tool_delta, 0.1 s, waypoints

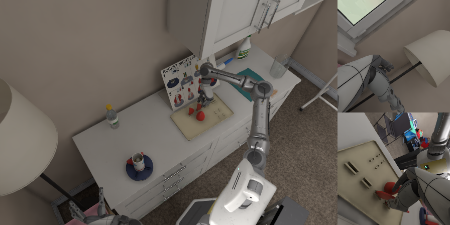R 234 1248 908, -42 90 -12, 54 14 -83, 12, tips 15 30 134, 16 70 136, 7 47 80, -11 44 71. L -318 1014 255, -49 -5 87, 87 3 49, 104, tips 9 10 133, 25 -112 135, 7 -113 135, -11 -113 131. Base. Camera 1333, 2 83 56, 100 -2 0

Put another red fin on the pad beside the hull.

R502501510501500501498t500502500i500497500m500500500r500500499 L500500499500500500500 B500501500
